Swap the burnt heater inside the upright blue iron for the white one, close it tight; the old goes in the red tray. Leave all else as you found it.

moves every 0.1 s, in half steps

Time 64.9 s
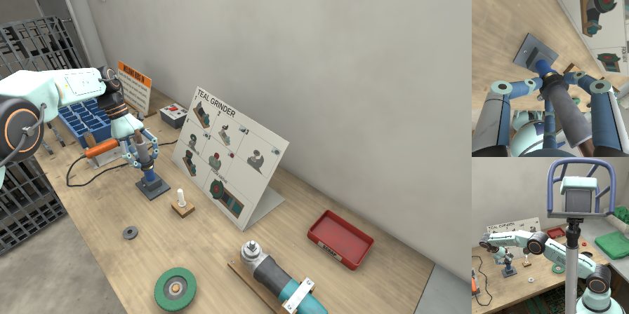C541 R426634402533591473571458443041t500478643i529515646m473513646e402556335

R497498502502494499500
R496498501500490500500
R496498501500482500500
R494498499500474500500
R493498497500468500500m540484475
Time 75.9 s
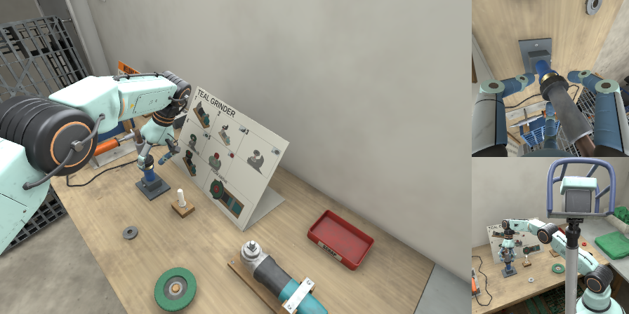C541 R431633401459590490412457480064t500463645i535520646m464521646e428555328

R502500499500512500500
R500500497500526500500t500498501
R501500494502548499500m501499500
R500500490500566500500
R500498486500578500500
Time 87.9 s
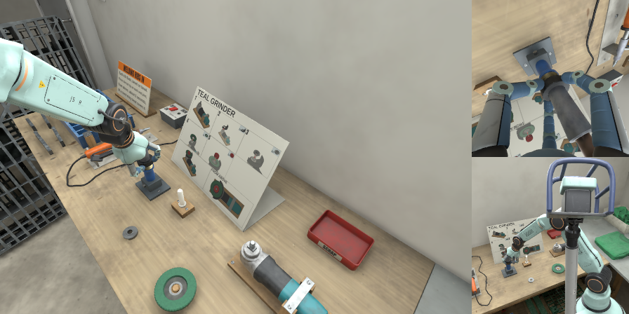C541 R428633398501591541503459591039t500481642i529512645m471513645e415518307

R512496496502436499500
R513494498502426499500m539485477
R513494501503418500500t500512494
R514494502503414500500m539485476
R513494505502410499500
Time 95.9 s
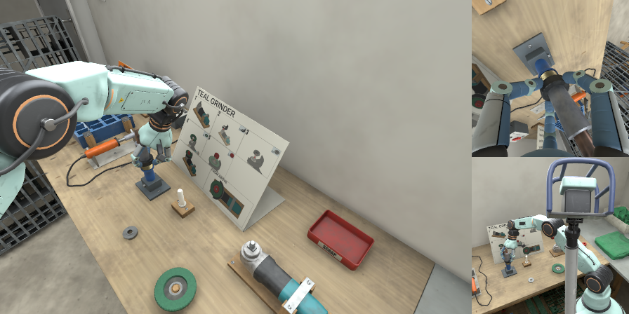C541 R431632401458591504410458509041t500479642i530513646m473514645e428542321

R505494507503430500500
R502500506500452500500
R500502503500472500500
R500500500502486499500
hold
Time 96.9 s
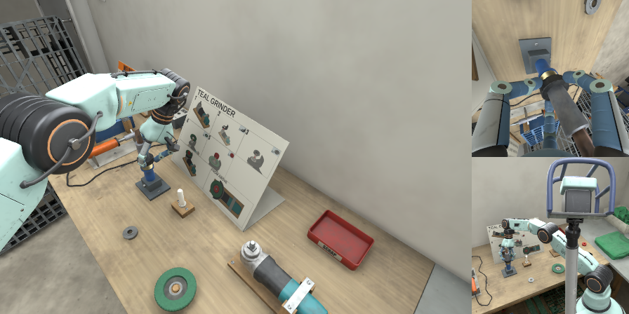C541 R431631401459591491412458479044t500477643i531514647m471515646e427554328

Rt500497500i503502500m497502500
Rt500497500
hold
Ri499500500
hold
R500492500t500494502i500502500m499502500
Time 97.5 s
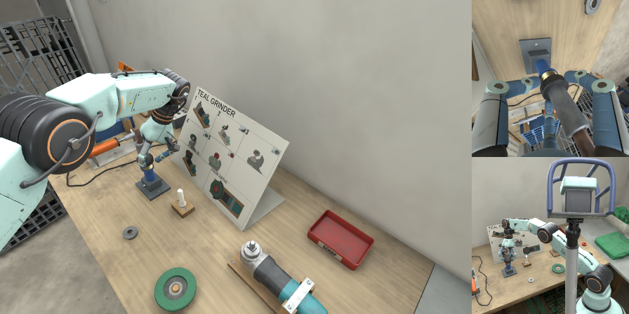C541 R431631401459591491411458479049t500474643i532515646m468516646e427554328

R500480500t500491503i500503500m498502500
R500462500t500491503m499502500
R497444500t500494502i500502501
R494444499501500494500i500502500
R493456497504500485500t500500501i499501500
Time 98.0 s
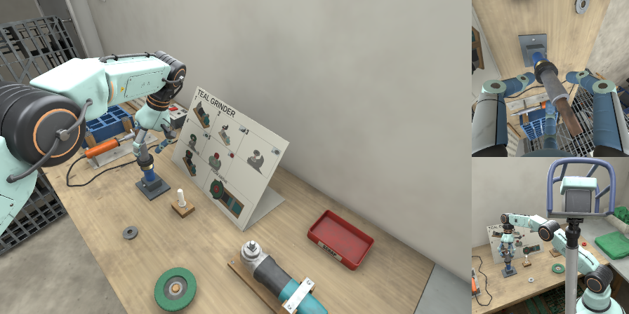C541 R431620401462592492410461479059t500463646i533518647m467519646e426549326

R490464497505500477500t500505500i495498500m504498500
R489466498507500468500
R489468498509500464500t500505500
R488468497509500464500t500505500i495497500m504498501
R488472497507500468500t500512500i490494500m510495501
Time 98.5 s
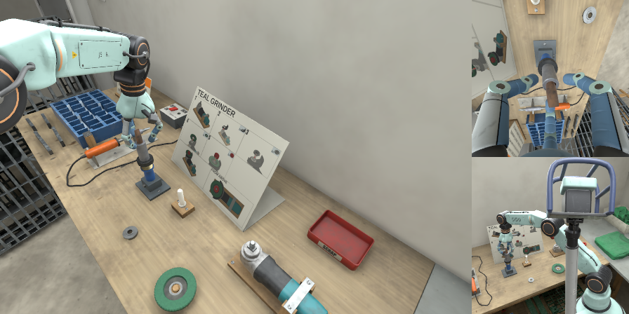C541 R429611400491600498403491478046t500471647i527515647m472516647e417532319

R492478499505500477500t500511500i490494500m510495500
R496488501502500486500t500505500i495497500m510494500
R498496501501500494500t500503500i495497500m505497500
Ri498499499m501499499
Rt500508497i491494496m507496496
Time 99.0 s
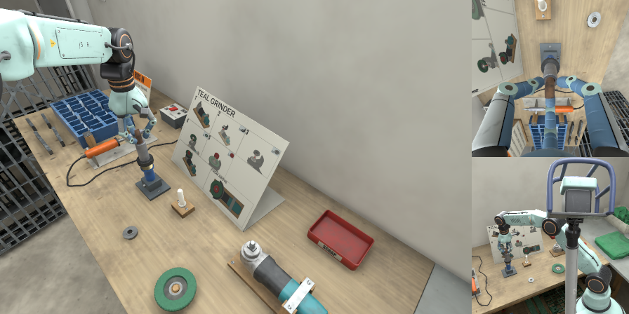C541 R428609401500600500403500477025t500480647i517510646m482510646e413528317

Rt500505500i495497500m505497500
Rt500504500i497498501m508496501
Rt500500502i499500502m501499502
Rt500505497i493496496m506496496
Rt500518489i477487484m520488484
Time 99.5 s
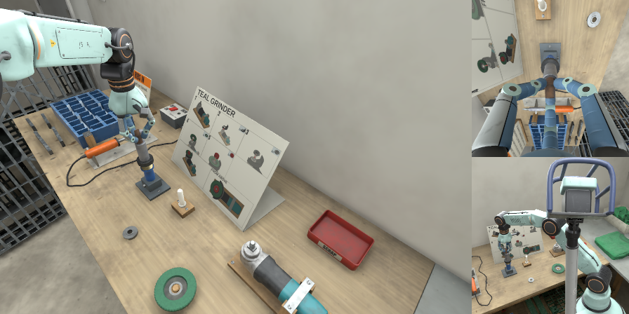C541 R428609401500600500403500477013t500485646i512507646m488507646e413528317

Rt500528481i467481471m532481471
Rt500523486i473484478m526485479
Rt500520488i475485481m524486482
Ri476485481
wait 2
R499494498
R499490498
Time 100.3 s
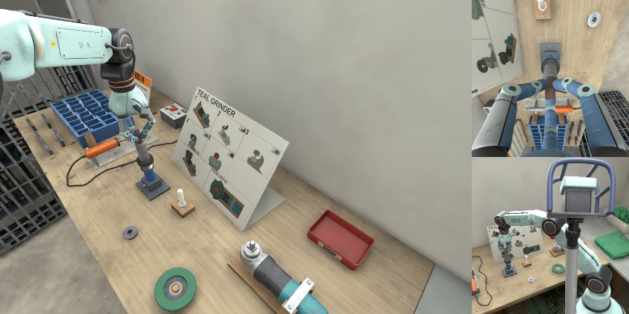C541 R428609401500600500403500477011t500486645i511506645m489507645e413528317

R500488500500498500500
R500490500500494500500
R500492500500490500500t500522487i474484479m525485480
R500492500500490500500t500524484i471482475m528483476
R500492500500492500500t500527482i468481471m531481472
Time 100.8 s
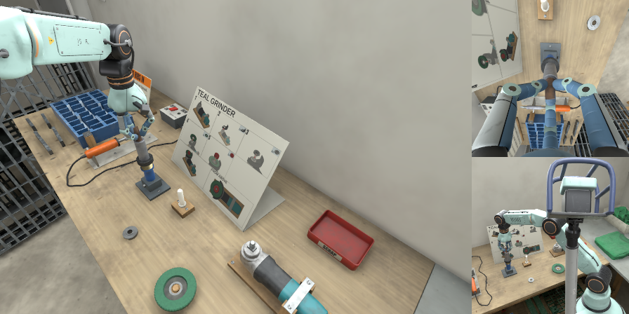C541 R428607401500600500404500472011t500486645i511506645m489507645e413527316

R500494500500492500500t500528481i467480469m533480470
R500492500500492500500
R500490500500494500500
R499484498500496500500
R499474498
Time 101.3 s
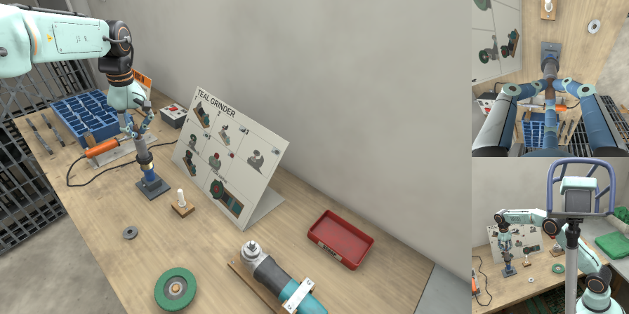C541 R428605401500600500406500466010t500487645i511506645m489507645e413527316

R502454499
R500430500
R494424495
R485430489
R467454474
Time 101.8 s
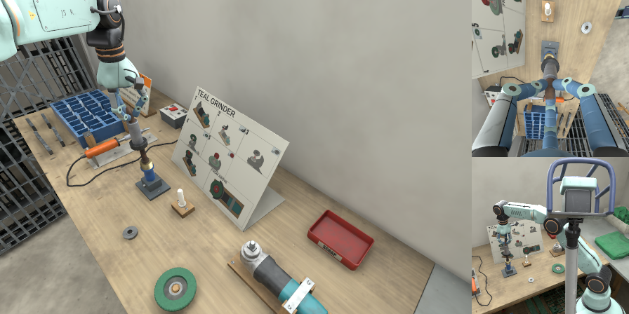C541 R426589400500600500406500466010t500487645i511506645m489507645e412524314

R446480460
R430500447
R422512443
R431532449
R442558458
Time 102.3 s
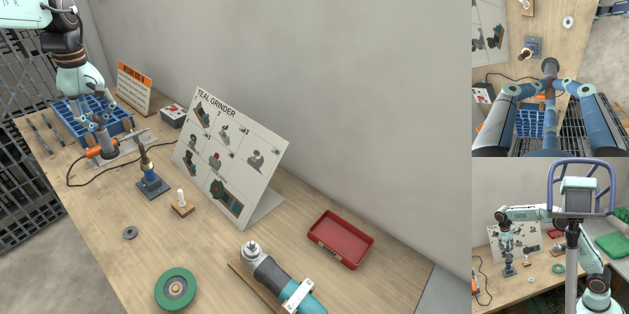C541 R409590387500600501406500466010t500487645i511506645m489507645e405511301

R464578474
R481592487
R494598495
R499600498
R500598500
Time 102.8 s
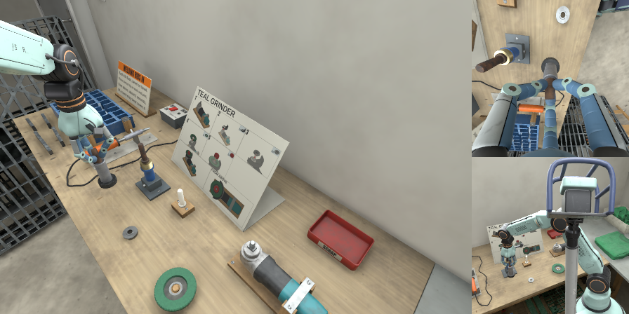C541 R404615383500600500406500466010t500487645i511506645m489507645e404514305

R500598500
R502584499
R500564500
R500548500
R500534500
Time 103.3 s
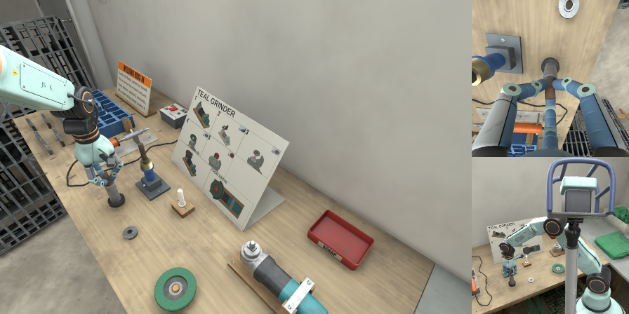C541 R404636383500600500406500466010t500487645i511506645m489507645e405522313

R500526500i468479469m532480470
R500520500t500527482i469480471m531480472
R500514500t500514493i483489489m517489489
Rt500499500i500501500m500500501
Rt500498500i502501500m498501500
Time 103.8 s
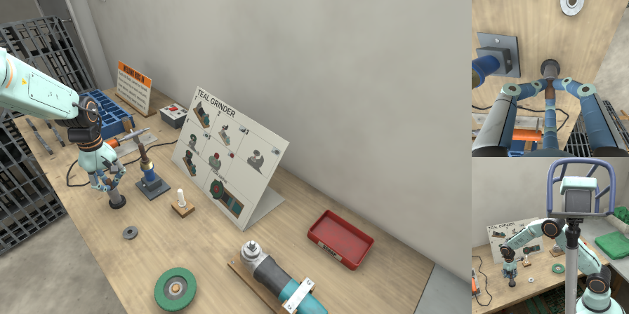C541 R404642383500600500406500466012t500486645i512506645m488507645e405524315

Rt500497500i503502500m497502500
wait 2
Rt500499500i502501500m499501500
Rt500498501i503502501m498501501
Rt500497501i503502501m497501501
Rt500497501m497501501
Ri502501501
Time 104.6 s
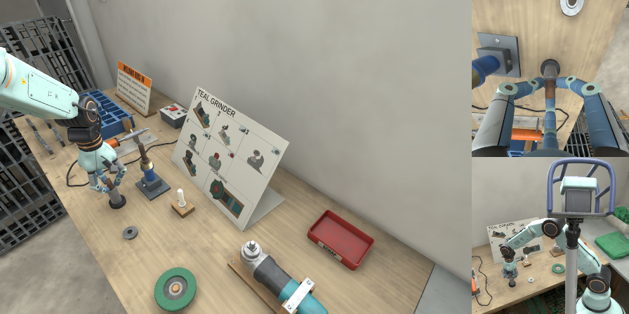C541 R404641383500600500406500466024t500480646i517510646m483510646e405524315

hold
Rt500498500m498501500
R500492500t500498500i502501500
R500482500t500498500m498501500
R500460500
R500436500
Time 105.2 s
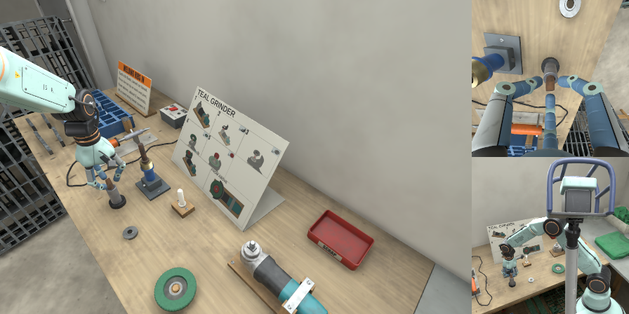C541 R404635383500600500406500466030t500477647i520511647m480511646e405522313

R500416500
R501402502
R512404506
R526414519
R546438533
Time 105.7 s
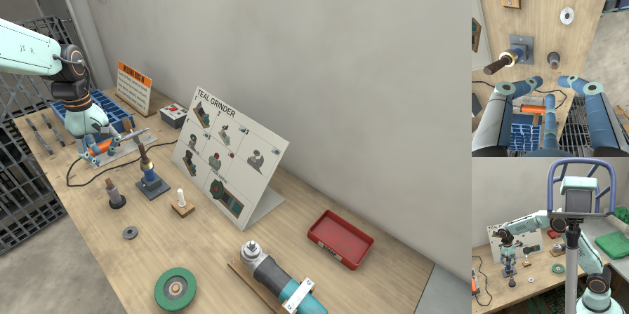C541 R407611385500600500406500466030t500477647i520511647m480511646e405514305

R565460549
R578482557
R578496557
R564514548
R542532531
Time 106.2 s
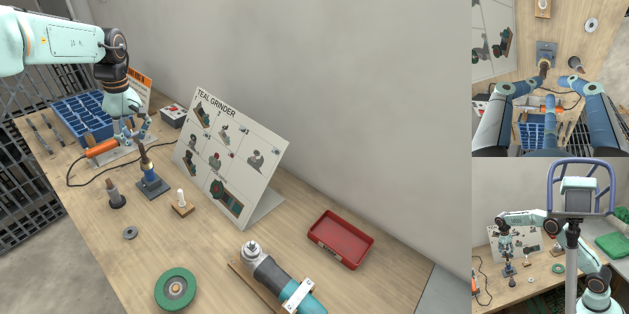C541 R426610399499600500406499466030t500477647i520511647m480511646e412525315

R524548517
R507558507t500501500i499500500m501500500
R501554502t500504499i495497498m505497498
R500540500t500515494i482490491m518490491
R500522500t500506498i493496497m507496497
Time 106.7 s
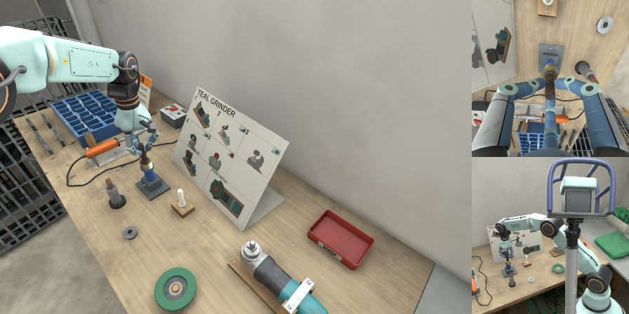C541 R428622400500600500406500466012t500485644i512507643m488507643e414531319

R500510500t500514493i483490490m517490490
Rt500513493i484491490m516491490
Rt500510495i488493493m512493493
Rt500518490i478487484m522487484
Rt500524485i472483476m528483476
Rt500524484i471483475m529483475
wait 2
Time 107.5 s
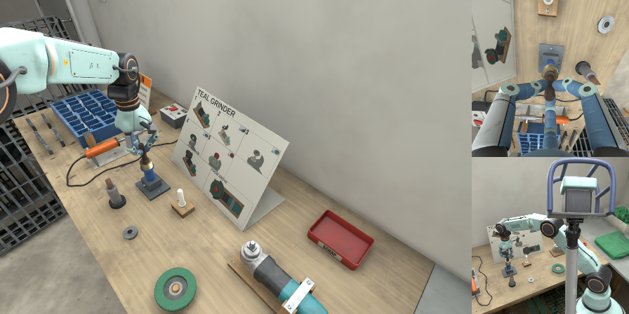C541 R428622401500600500406500466009t500487643i510506642m490506642e414531319

R499492498
R500480497
R503462498500500497500
R510450493
R527456483501498492500
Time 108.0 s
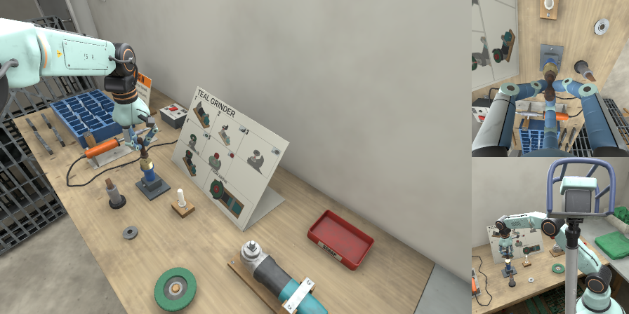C541 R429615400501600500406501466009t500487643i510506642m490506642e414528317

R548472471501500484500
R567486457502500479500
R580494447504500475500
R588498444505500469500
R588500444506500467500
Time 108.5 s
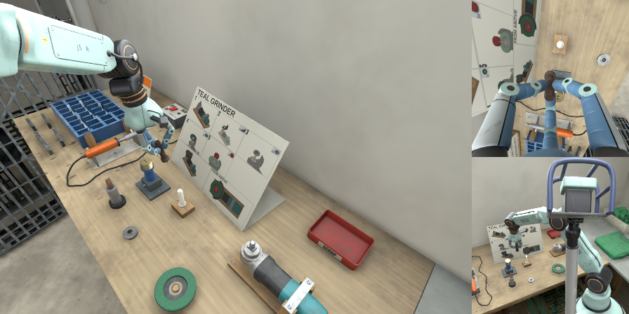C541 R448611388521598504408521466009t500487643i510506642m490506642e416519307

R590502443506500464500
R588502444506500464500
R588500444504500465500
R590500443504500465500
R588502444506502467500
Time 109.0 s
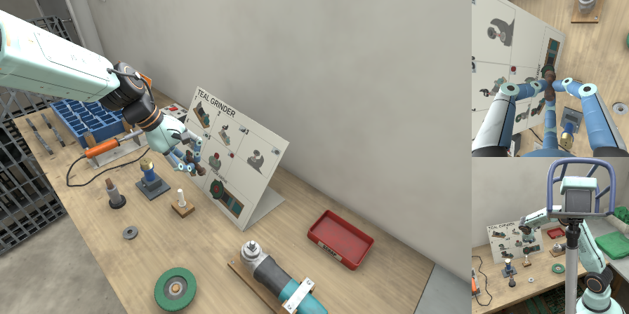C541 R473611373550586509420550467009t500487643i510506642m490506642e418512297

R590502443506502467500
R591502445505500469500
R595502447504500475500
R597504453503500483500
R599504456
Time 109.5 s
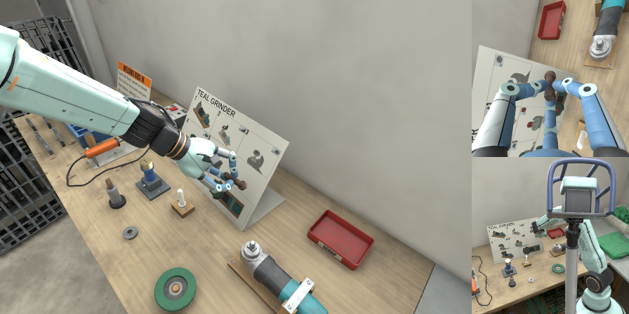C541 R498612359569571512434569470009t500487643i510506642m490506642e424511292

R601504459
R602504467
R605508471
R606508476
R605510481
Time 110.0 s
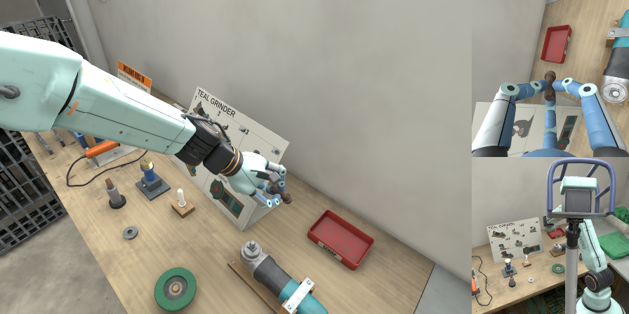C541 R526614350569571512434569470009t500487643i510506642m490506642e436516291

R608510486
R605512491
R603516493
R601530494
R595546496
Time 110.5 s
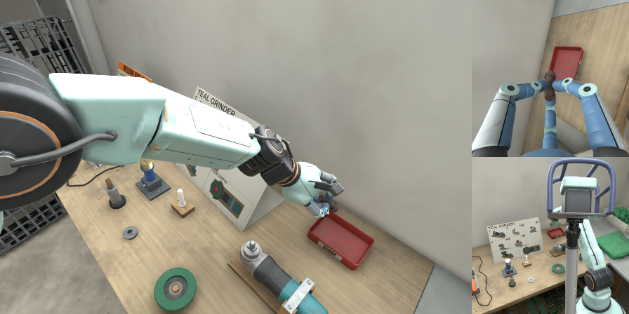C541 R554618347569571512434569470009t500487643i510506642m490506642e452529293

R583564499
R571576503
R551578505
R533574506
R519556506
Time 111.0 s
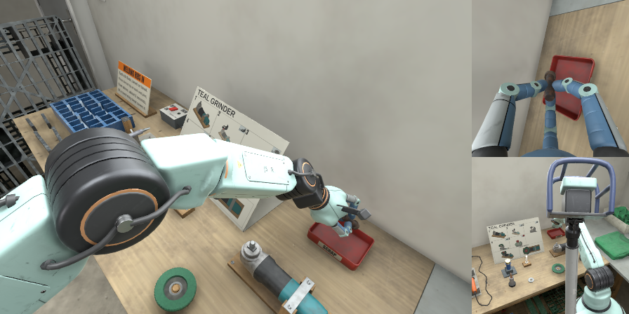C541 R571638347569571512434569470009t500487643i510506642m490506642e464551297

R511534505
R505516504
R501506502
hold
hold
hold
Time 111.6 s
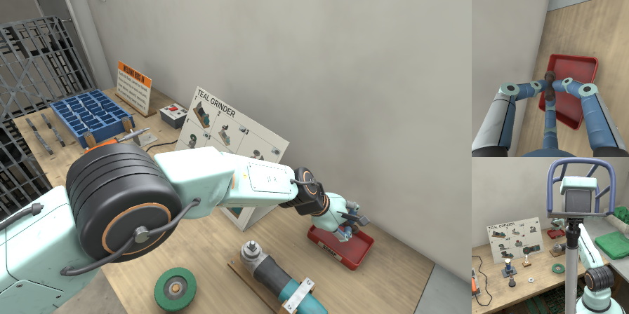C541 R573642347570571512434569470009t500487643i510506642m490506642e466555297

R503510500
R504524502
R506540501
R507546503
R507538503
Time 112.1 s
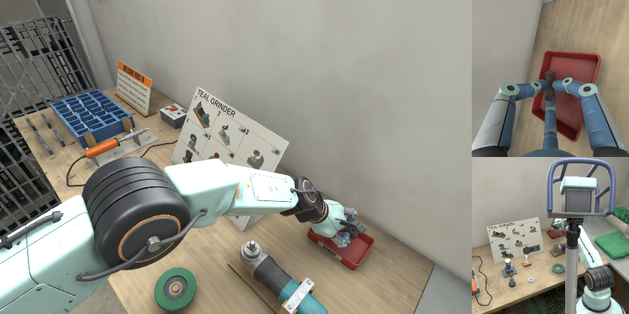C541 R574651348569571512434569470009t500487643i510506642m490506642e468561298

R504526502t500518489i478486483m522486483
R500512500t500506497i492495496m508495496
R500502500t500499500i501500500m499500500
Rt500499500m499501500
Ri500500499
